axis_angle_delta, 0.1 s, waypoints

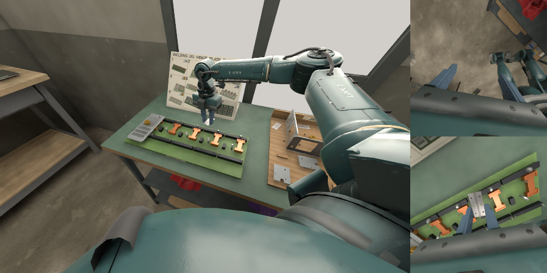R 525 -247 95, -8 -2 -100, -85 -52 8, 26. L 310 331 210, 0 0 -100, -35 -94 0, 94. Base. Head -25 46. Camera 102 -34 479, 63 -30 -72, -43 -90 0

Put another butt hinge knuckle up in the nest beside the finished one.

right position: 3.1 5.2 -0.4; rotation: 0.30 -0.26 0.92 1.0; gripper: 2.0
left position: 0.0 0.0 0.0; rotation: -0.88 0.47 -0.05 0.1
base: 0.0 0.0 0.0
head: 0.2 0.0
